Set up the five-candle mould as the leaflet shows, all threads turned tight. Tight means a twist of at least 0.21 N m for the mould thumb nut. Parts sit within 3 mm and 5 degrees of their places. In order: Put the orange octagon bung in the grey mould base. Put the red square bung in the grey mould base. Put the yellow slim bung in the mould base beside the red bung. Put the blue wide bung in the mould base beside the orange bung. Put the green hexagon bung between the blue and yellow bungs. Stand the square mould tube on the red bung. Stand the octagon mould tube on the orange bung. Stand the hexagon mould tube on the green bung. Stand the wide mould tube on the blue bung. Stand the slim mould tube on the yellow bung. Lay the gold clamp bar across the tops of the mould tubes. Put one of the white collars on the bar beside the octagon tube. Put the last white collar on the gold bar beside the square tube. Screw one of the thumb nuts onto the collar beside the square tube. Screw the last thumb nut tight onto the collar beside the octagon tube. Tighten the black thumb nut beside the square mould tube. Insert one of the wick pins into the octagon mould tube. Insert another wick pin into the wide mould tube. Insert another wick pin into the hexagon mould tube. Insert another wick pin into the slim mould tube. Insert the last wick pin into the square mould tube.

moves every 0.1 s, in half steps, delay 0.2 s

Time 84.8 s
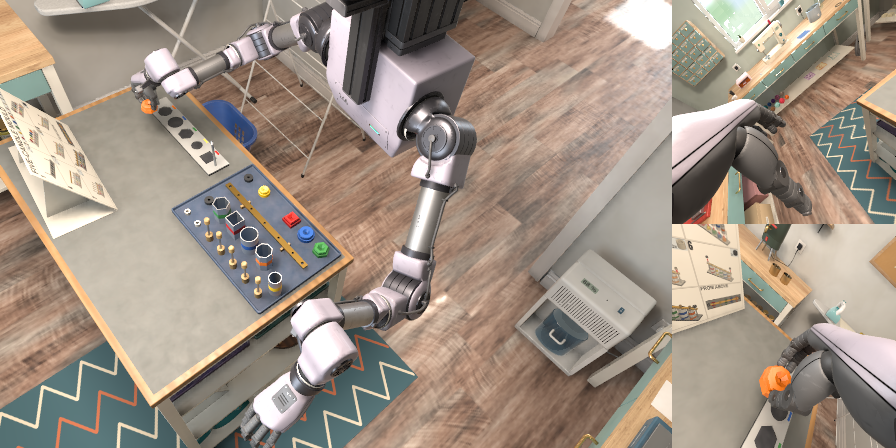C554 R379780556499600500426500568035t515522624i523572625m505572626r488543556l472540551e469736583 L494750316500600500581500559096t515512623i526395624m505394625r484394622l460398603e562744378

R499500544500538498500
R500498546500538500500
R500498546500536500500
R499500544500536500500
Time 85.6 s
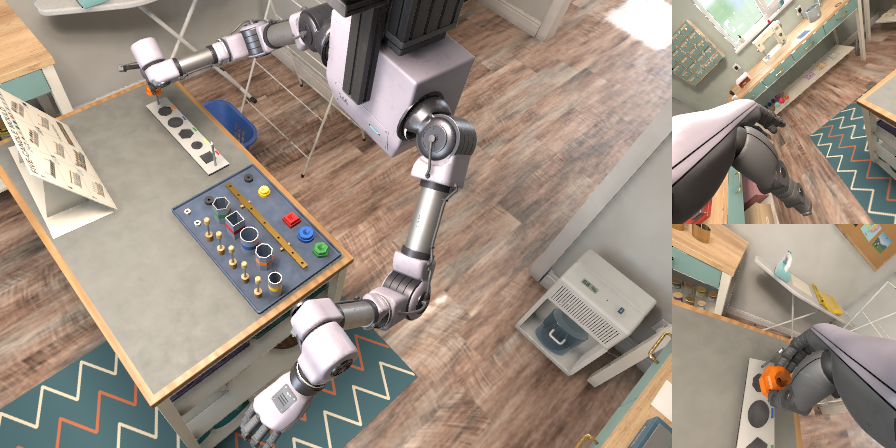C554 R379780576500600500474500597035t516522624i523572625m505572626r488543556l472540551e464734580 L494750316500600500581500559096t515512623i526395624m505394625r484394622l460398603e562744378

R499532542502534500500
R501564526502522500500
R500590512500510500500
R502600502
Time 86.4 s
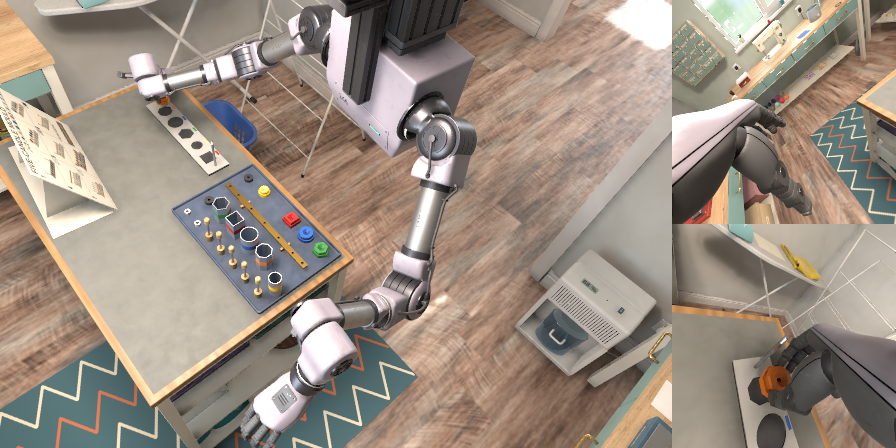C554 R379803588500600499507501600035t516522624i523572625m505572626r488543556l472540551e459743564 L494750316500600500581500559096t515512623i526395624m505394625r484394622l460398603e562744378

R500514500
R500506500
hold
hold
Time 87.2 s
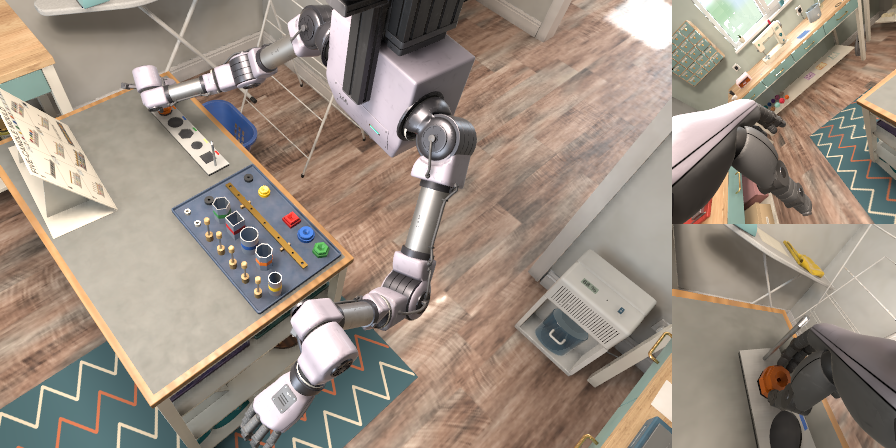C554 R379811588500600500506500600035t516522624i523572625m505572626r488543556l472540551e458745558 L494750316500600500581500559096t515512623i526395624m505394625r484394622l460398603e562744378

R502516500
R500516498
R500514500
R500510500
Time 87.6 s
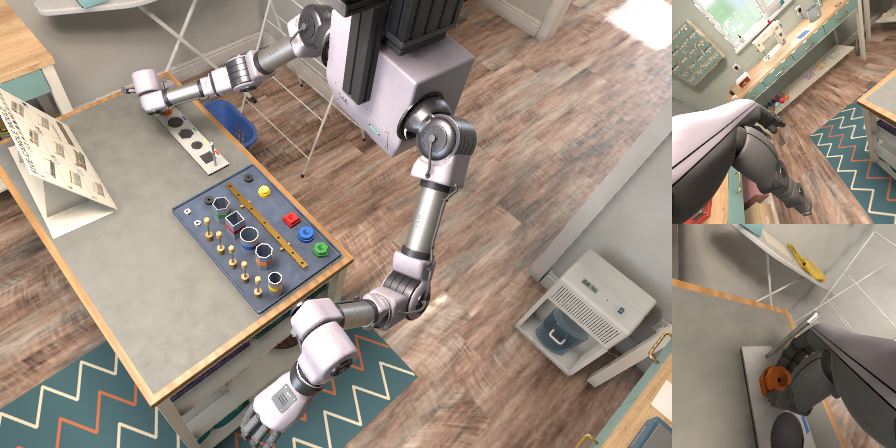C554 R379814588504600502503498600035t515522624i523572625m505572626r488543556l472540551e456745555 L494750316500600500581500559096t515512623i526395624m505394625r484394622l460398603e562744378

hold
hold
R502504498t501513498i500495499m500493498
R502500498t501500500i500500501m500499500
R502498500t500499500i500501500m500501500
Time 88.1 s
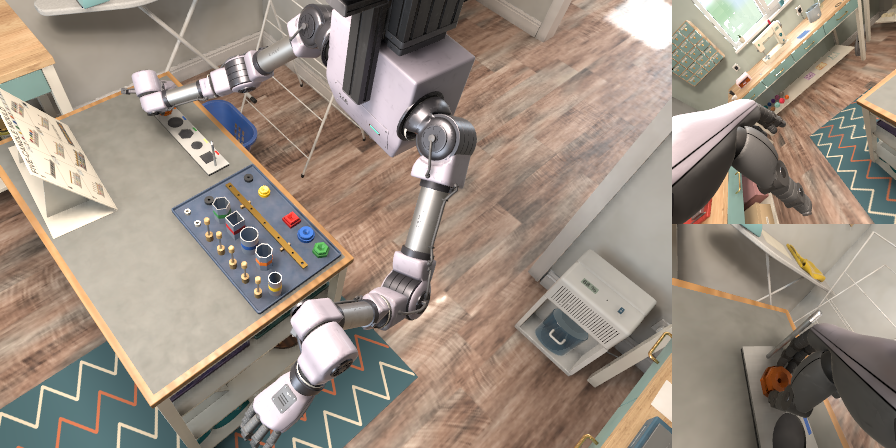C554 R379814588504600502503498600035t515521624i523571625m505571625r488543556l472540551e456745554 L494750316500600500581500559096t515512623i526395624m505394625r484394622l460398603e562744378

hold
R500500500t499499500m500501500
Ri500501500m500501500
Rt500495500i500505500m500505500
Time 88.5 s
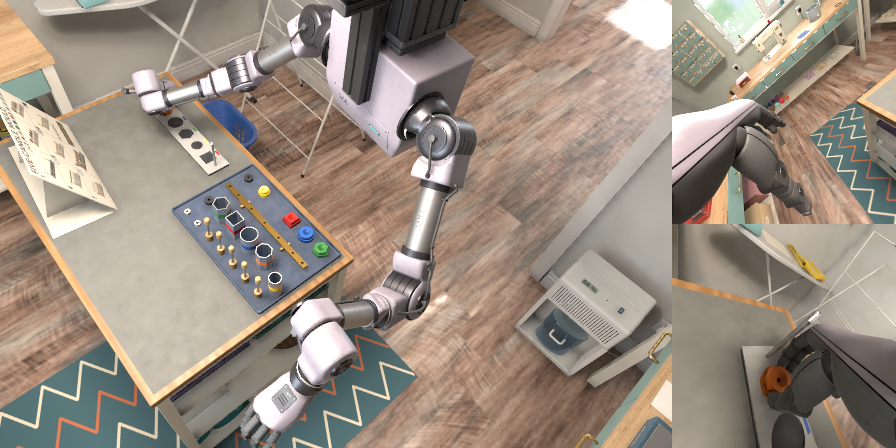C554 R379814588504600502503498600039t515519624i523573625m505573625r488543556l472540551e456745554 L494750316500600500581500559096t515512623i526395624m505394625r484394622l460398603e562744378

Rt500495500i501507500m500505500r500498505l500499504
Ri500504500m500504500r500499505l501498505
R500492500t500499500r500499505l501498506
R500470500r500499505l500499504
R500446502r500499505l500500503
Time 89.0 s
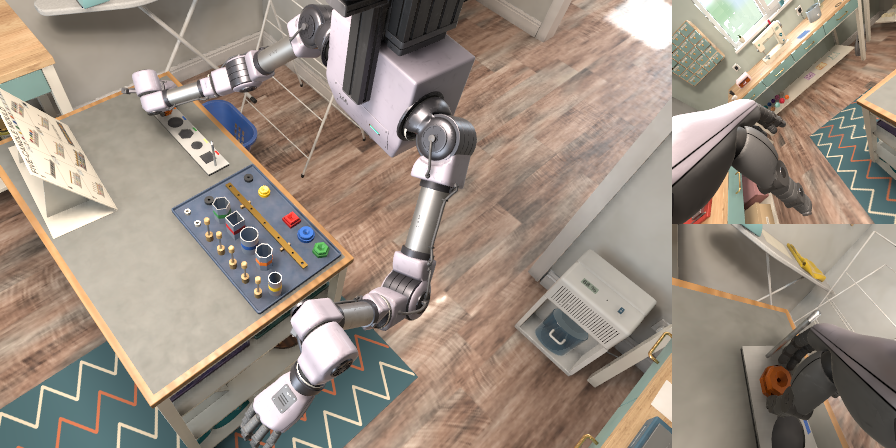C554 R379814588504600502503498600049t515515624i523579625m505578625r488542559l473539554e456745554 L494750316500600500581500559096t515512623i526395624m505394625r484394622l460398603e562744378

R500422500r500499504
R500406498
R502400494500496500500
R505406482498490500500
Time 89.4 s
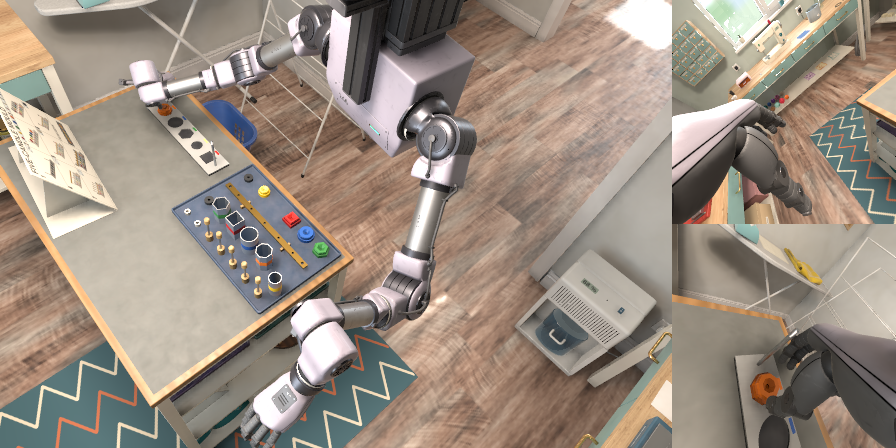C554 R379803588503600502503498600049t515514624i523579625m505579625r489540565l473538559e459743562 L494750316500600500581500559096t515512623i526395624m505394625r484394622l460398603e562744378

R513432458498478498500
R518462439498468498500m500499500
R522486431498466498500t500506500i500498500m500497499r500500499
R520498433498464498500t500502500m500499500r500499500
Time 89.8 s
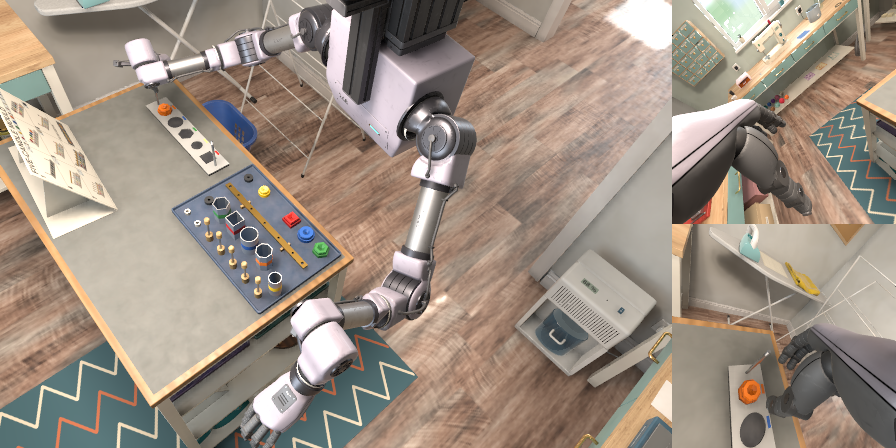C554 R380784584503600502494498600049t515515624i523579625m505579625r489540566l473538559e462737575 L494750316500600500581500559096t515512623i526395624m505394625r484394622l460398603e562744378

R520502429498464500500t500500501i500499500r500500501
R520500431498464500500t500499500r500500501
R520502431496464498500t500499500
R520502433498464498500
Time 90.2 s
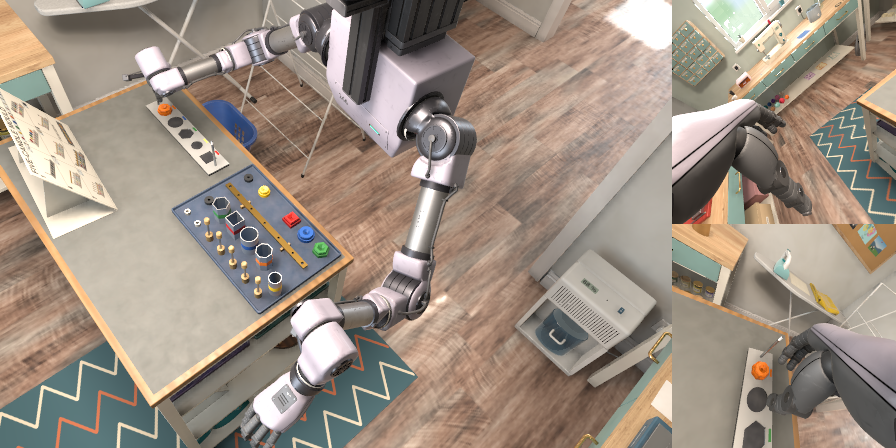C554 R385782568502600502468498595045t515517624i523577625m505577625r489540566l473538559e467739578 L494750316500600500581500559096t515512623i526395624m505394625r484394622l460398603e562744378

R520500433498464500500
R520500431498464500500
R520502433498464500500
R520502431498464500500
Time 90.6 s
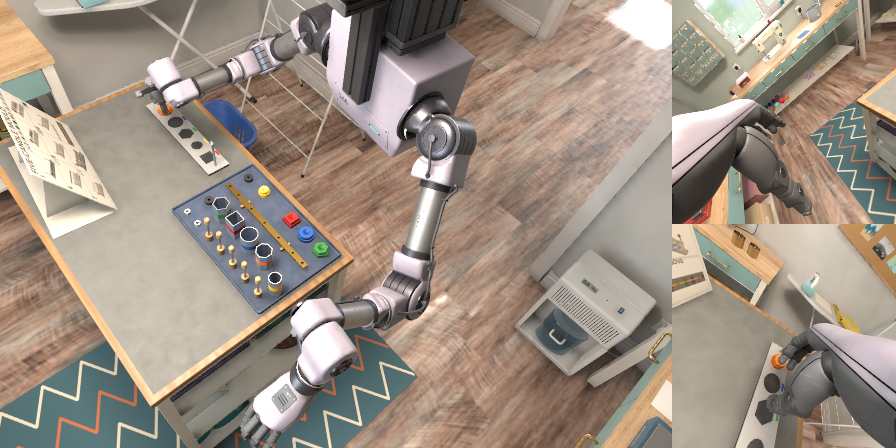C554 R389782553502600502443500582046t515516624i523577625m505577625r489540567l473538559e472745575 L494750316500600500581500559096t515512623i526395624m505394625r484394622l460398603e562744378

R520500433498466500500
R520500431498464500500
R520502431498464500500
R520502433498466500500
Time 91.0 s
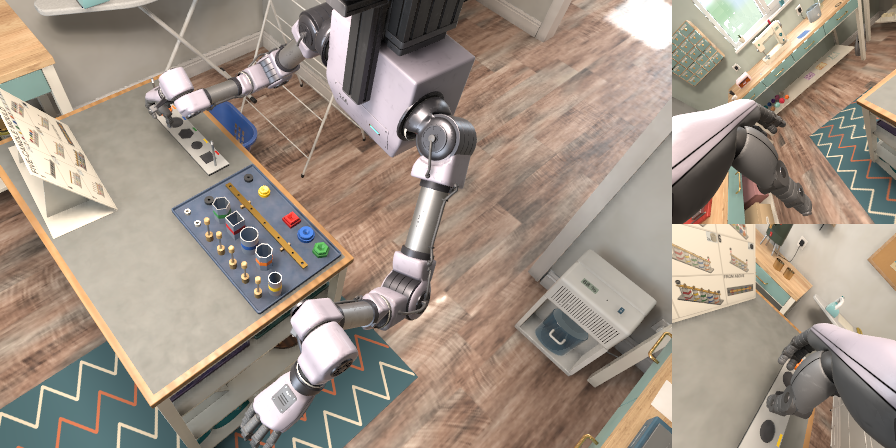C554 R394782539502600502423501564046t515516624i523577625m505577625r489540567l473538559e478753568 L494750316500600500581500559096t515512623i526395624m505394625r484394622l460398603e562744378

R520500433498464500500
R520500433498464500500
R520500431498464500500
R520502431500464500500
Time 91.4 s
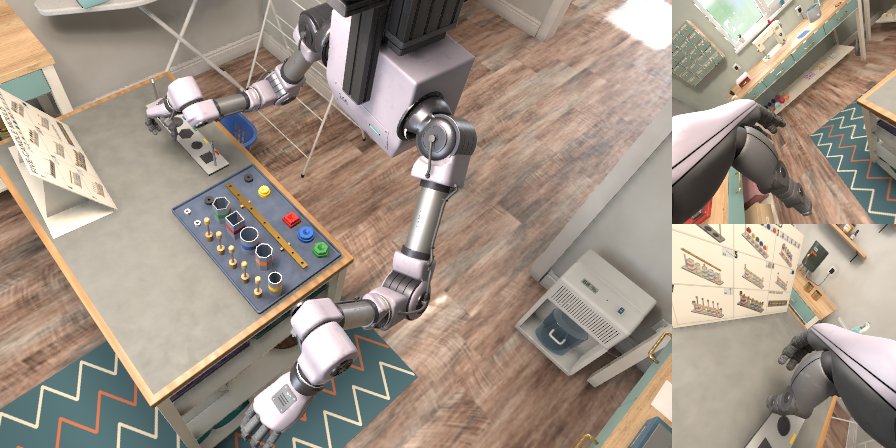C554 R398782524502600501408501540046t515516624i523577625m505577625r489540567l473538559e484760558 L494750316500600500581500559096t515512623i526395624m505394625r484394622l460398603e562744378

R520502433500464500500
R520500433498464500500
R520500431498464500500
R520500431498466500500
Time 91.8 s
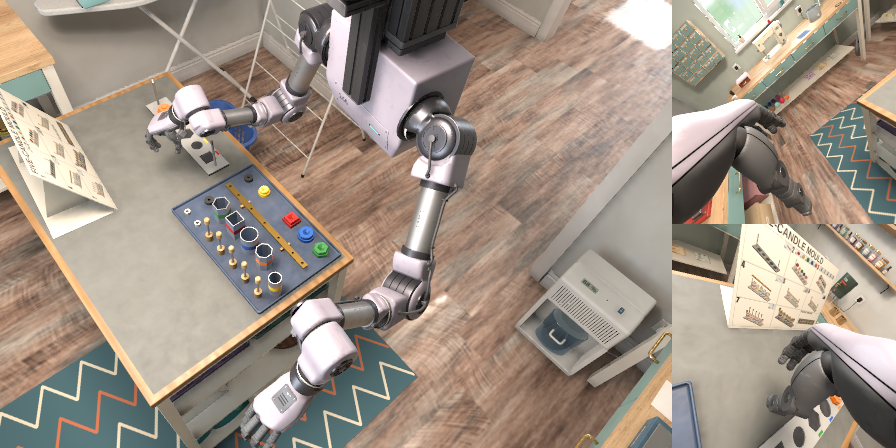C554 R402783509501600502401501514046t515516624i523577625m505577625r489540567l473538559e490765546 L494750316500600500581500559096t515512623i526395624m505394625r484394622l460398603e562744378

R520500433498466500500
R520500435498464500500
R522502431498464500500
R520502433500466500500
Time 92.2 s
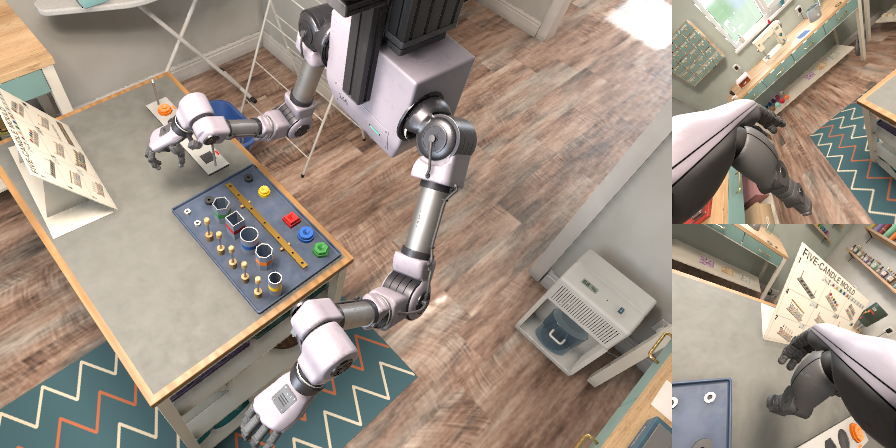C554 R407782494501600501401501487046t515516624i523577625m505577625r489540567l473538559e495768533 L494750316500600500581500559096t515512623i526395624m505394625r484394622l460398603e562744378

R518500439500468500500
R512500454498474500500
R507500474498486500500
hold
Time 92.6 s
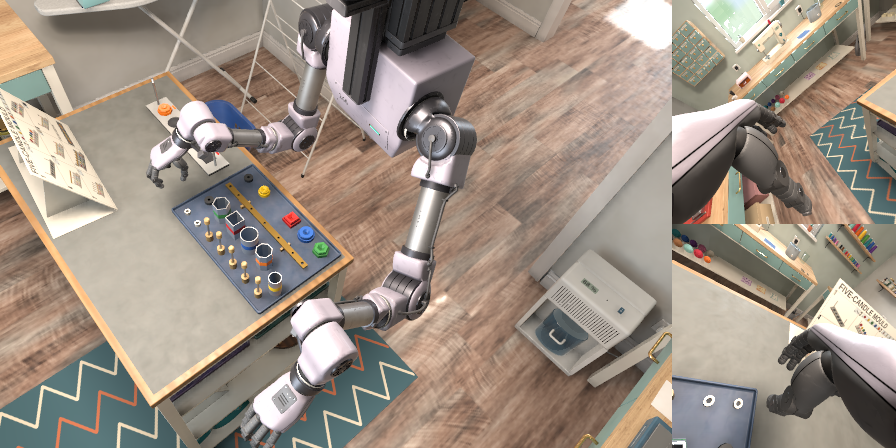C554 R411783479500600501408501461046t515516624i523577625m505577625r489540567l473538559e498769521 L494750316500600500581500559096t515512623i526395624m505394625r484394622l460398603e562744378

hold
hold
hold
B498500501
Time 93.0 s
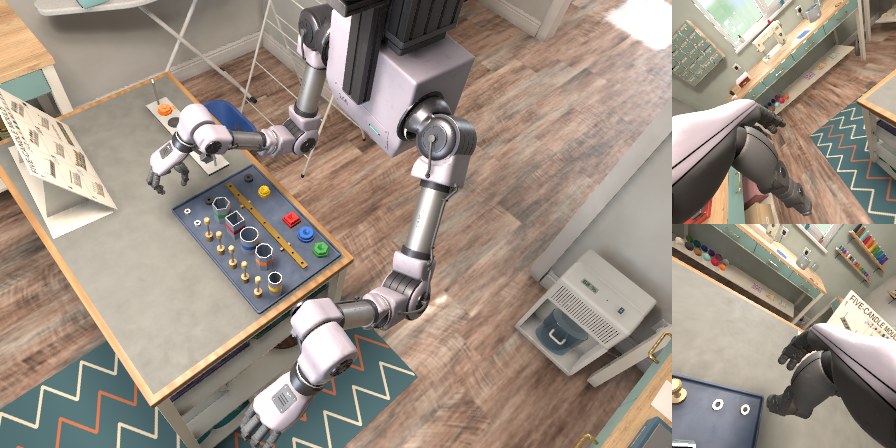C554 R412783476500600500410500456046t515516624i523577625m505577625r489540567l473538559e499769518 L494750316500600500581500559096t515512623i526395624m505394625r484394622l460398603e562744378

B493502503
B483505508
B473509513
B463512518
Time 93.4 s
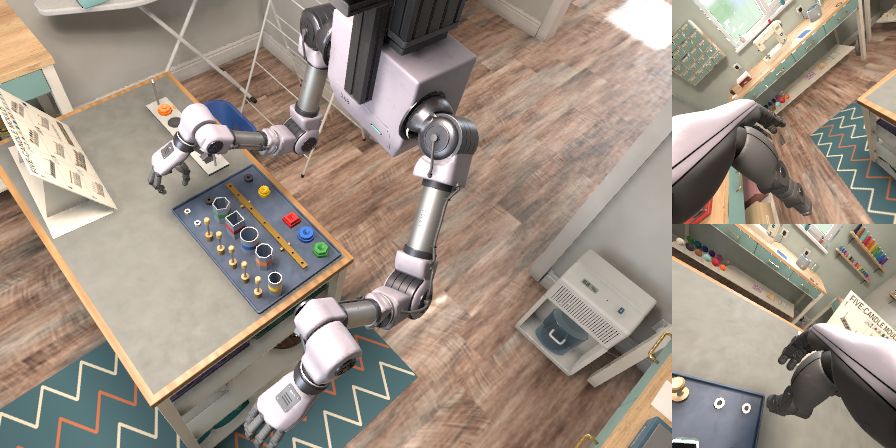C554 R414782476500600500411500455046t515516624i523577625m505577625r489540567l473538559e500769519 L497750316500600500581500559096t515512623i526395624m505394625r484394622l460398603e564744379

B454514522
B447515525
B442517528
B439518529
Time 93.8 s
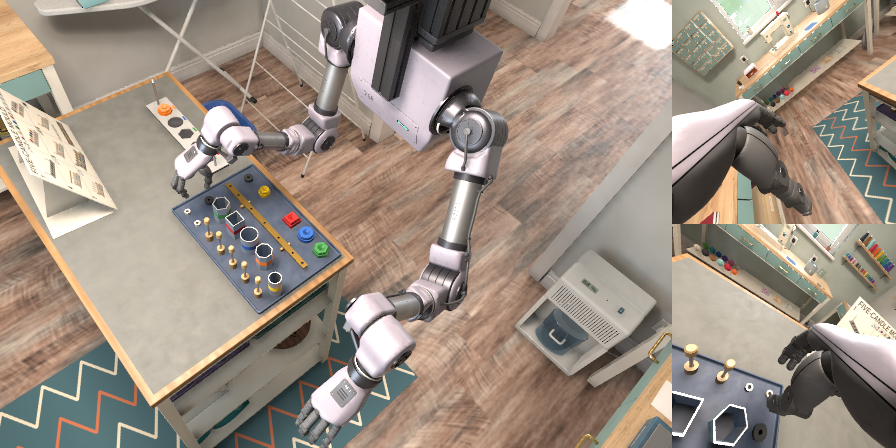C554 R432782474500600500413500450046t515516624i523577625m505577625r489540567l473538559e513769521 L524749319500600500577500564096t515512623i526395624m505394625r484394622l460398603e584744385

B437519530
B438518530
B439518530
B442517528
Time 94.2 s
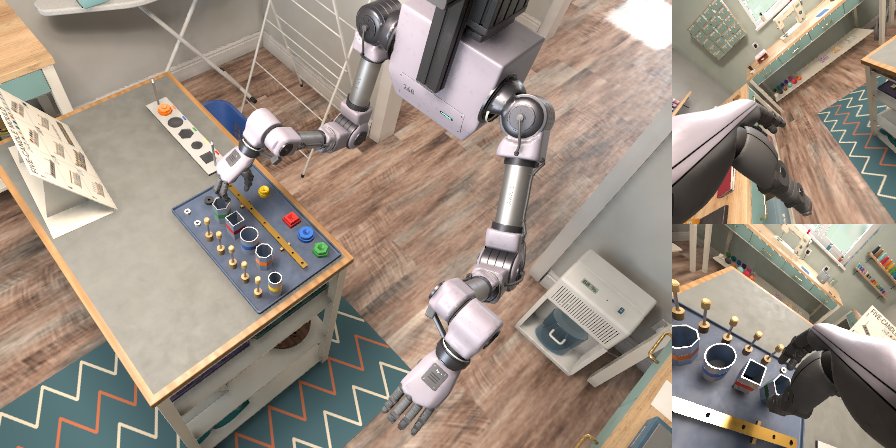C554 R460783473500600500418500443046t515516624i523577625m505577625r489540567l473538559e537769527 L566750328500600500571500571096t515512623i526395624m505394625r484394622l460398603e619744398

B447516526
B455513522
B462511518
B472509513
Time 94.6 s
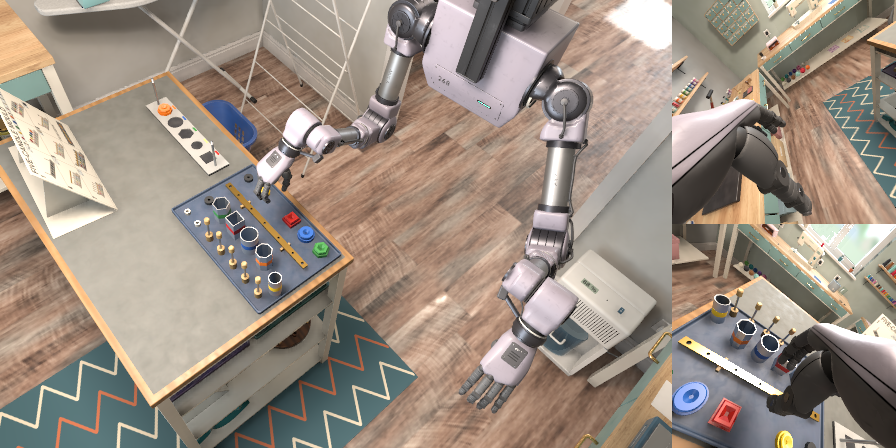C554 R486783474500600500423500436046t515516624i523577625m505577625r489540567l473538559e558769535 L604750338500600500565500576096t515512623i526395624m505394625r484394622l460398603e652744413

B482506509
B492502504
hold
hold
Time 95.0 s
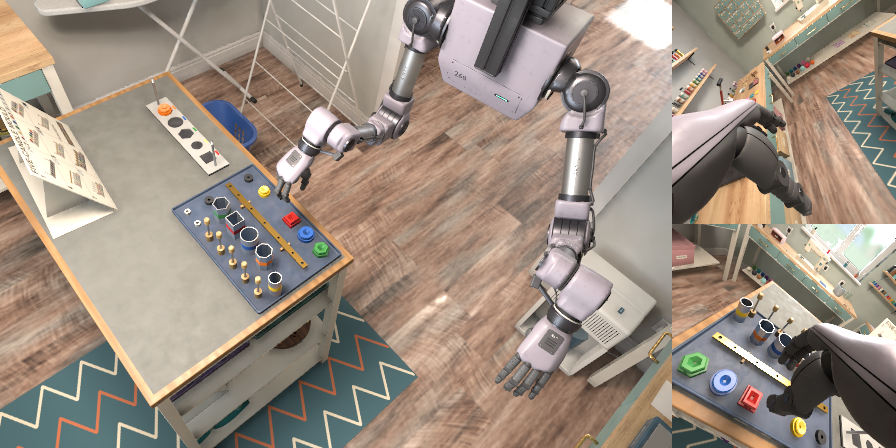C554 R498783476500600500426500433046t515516624i523577625m505577625r489540567l473538559e569769540 L621750344500600500562500579096t515512623i526395624m505394625r484394622l460398603e669744422

hold
hold
hold
R496526502
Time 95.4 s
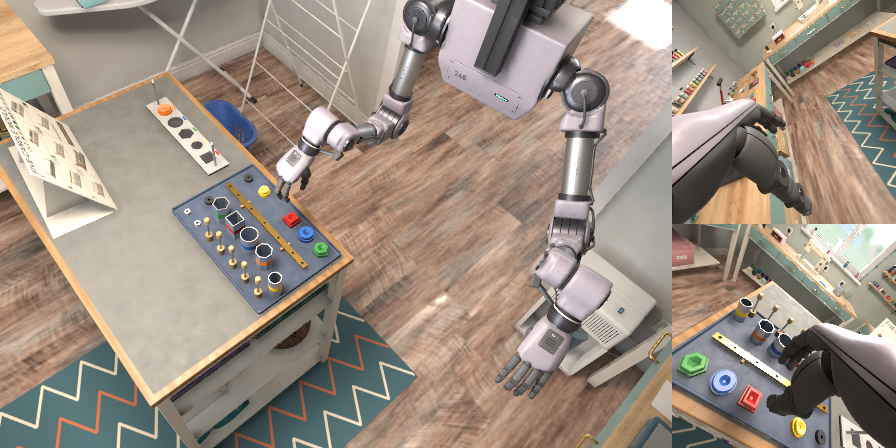C554 R497783476500600500426500433046t515516624i523577625m505577625r489540567l473538559e569769541 L620750344500600500562500579096t515512623i526395624m505394625r484394622l460398603e669744423

R492552504500502500500
R494570504
R498580502
R500574502
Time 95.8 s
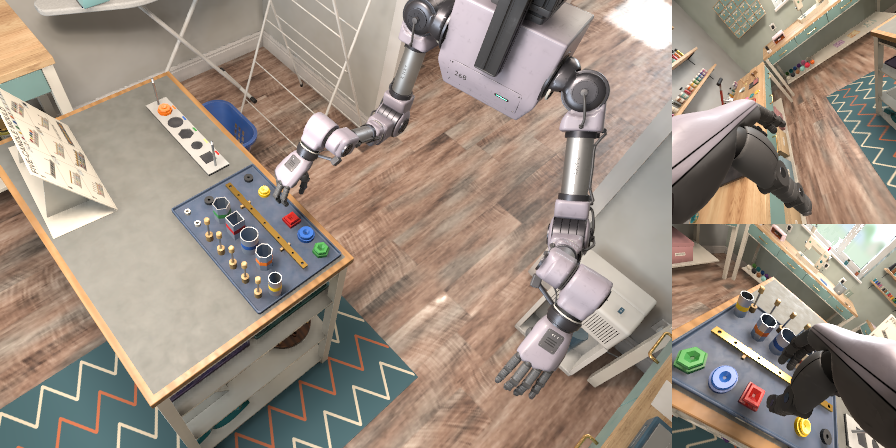C554 R496790476500600500425500434046t515516624i523577625m505577625r489540567l473538559e570769543 L620750344500600500562500579096t515512623i526395624m505394625r484394622l460398603e669744423

R500558502
R500540500
R500524500
R500516500
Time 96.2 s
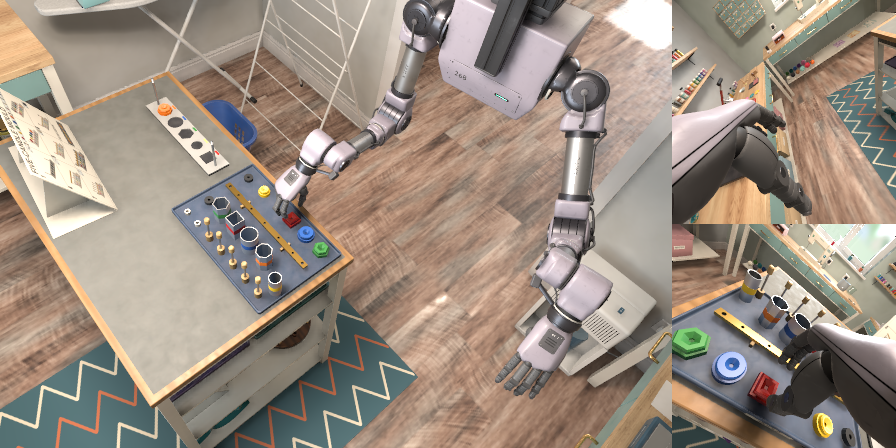C554 R496805477500600500425501434046t515516624i523577625m505577625r489540567l473538559e572770547 L620750344500600500562500579096t515512623i526395624m505394625r484394622l460398603e669744423

R500508500
R500504500
hold
hold
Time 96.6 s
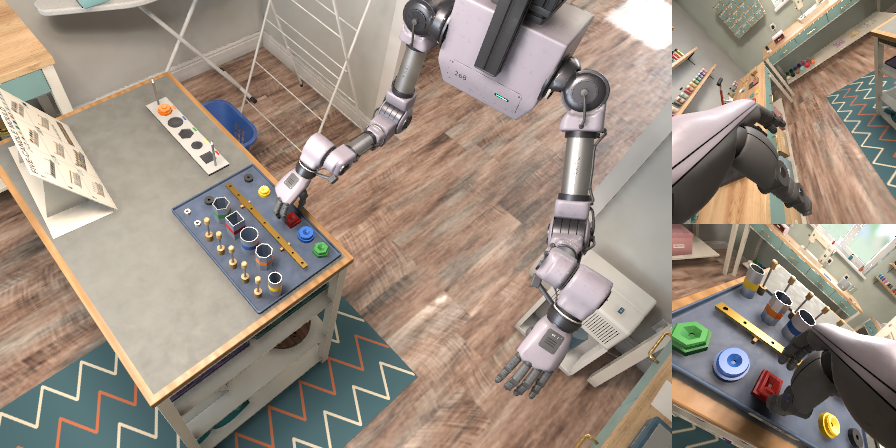C554 R496808477500600500425500434046t515516624i523577625m505577625r489540567l473538559e573770547 L620750344500600500562500579096t515512623i526395624m505394625r484394622l460398603e669744423

hold
hold
hold
R498500498
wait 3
R502516502
